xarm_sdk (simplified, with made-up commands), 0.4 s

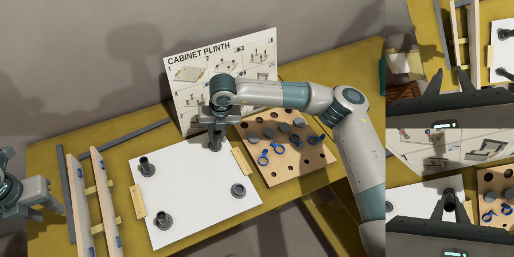R 619 -119 76, 0 0 -100, -34 -94 0, 27. L 532 423 169, 0 0 -100, 0 -100 0, 44. Base. Camera 245 114 817, 50 -19 -84, -37 -93 -1
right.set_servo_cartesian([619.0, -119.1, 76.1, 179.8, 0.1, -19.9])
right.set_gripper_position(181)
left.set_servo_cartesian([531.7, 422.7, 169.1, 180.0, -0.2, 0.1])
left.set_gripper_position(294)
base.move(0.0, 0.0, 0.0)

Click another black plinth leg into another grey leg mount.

right.set_servo_cartesian([618.8, -119.0, 61.0, 179.9, 0.0, -19.9])
right.set_gripper_position(0)
left.set_servo_cartesian([531.7, 422.6, 169.2, 180.0, -0.2, 0.1])
base.move(0.1, 0.1, 0.0)
